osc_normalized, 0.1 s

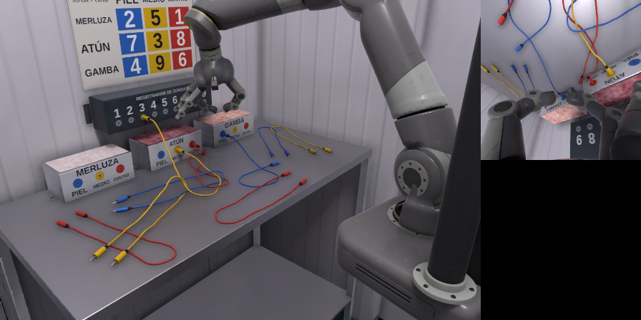R 673 101 177, 20 -25 -95, 57 81 -10, 17, tips 0 -21 158, 30 125 156, 0 19 160, -30 125 157. Base. Camera -266 682 475, 76 -52 -39, -58 -82 -2

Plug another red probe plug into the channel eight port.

[-0.013, -0.070, -0.026, -0.109, 0.098, -0.086, 0.78, 0.000, 0.000, 0.000, 0.000, 0.000, 0.000, 0.000, 0.000, 0.000, 0.000, 0.000, 0.000, 0.000, 0.000, 0.000]
